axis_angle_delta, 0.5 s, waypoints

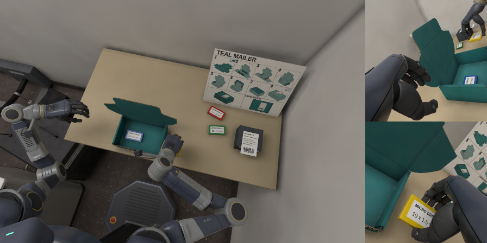R 428 -164 973, 3 0 -100, 100 -8 3, 47, tips 15 10 125, 21 72 125, 4 71 126, -13 72 121, -28 67 109. L 450 242 1042, 12 -51 -85, -51 71 -49, 35, tips 15 -21 124, 21 -72 125, 4 -72 125, -13 -73 122, -27 -75 109. Base. Camera 263 -257 1883, 31 7 -95, 23 -97 0

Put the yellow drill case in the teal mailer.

right position: 2.9 10.4 -3.2; rotation: -0.03 0.07 1.00 5.0; gripper: 3.2; thumb: -0.1 1.7 -0.1; index: 0.0 -0.8 -0.2; middle: 0.0 -0.7 -0.2; ring: 0.1 -0.2 0.0; little: 0.0 0.0 0.0
left position: 0.0 0.1 0.0; rotation: -0.22 -0.97 -0.09 0.1; gripper: 3.6; thumb: 0.0 0.0 0.0; index: 0.0 0.0 0.0; middle: 0.0 0.1 -0.1; ring: 0.0 0.1 0.0; little: 0.0 0.1 0.0
base: 0.0 0.0 0.0
